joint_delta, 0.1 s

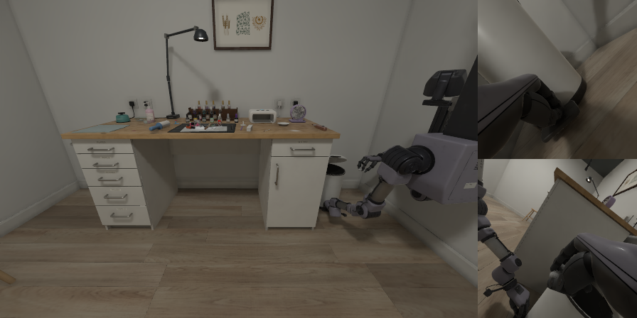R joints 24 1 110 70 -102 -43, 491 -58 430, 0 50 -87, 14 86 50, 23, tips 15 27 125, 21 54 125, 5 77 126, -11 55 121, -25 30 77. L joints 11 -5 55 86 -18 -102, 551 97 41, 49 -16 -86, -78 37 -51, 0, tips 14 -49 121, 21 -53 126, 5 -50 124, -11 -51 122, -29 -52 109. Torso joints 34. Base. Camera -572 991 982, 92 -10 -37, -11 -99 0

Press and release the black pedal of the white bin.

R500502503502499503497t500502500i500500501m500497499r500500500l500500500 L521512441603494401500t506474485i498523488m500510496r500500500 T499 B500500500
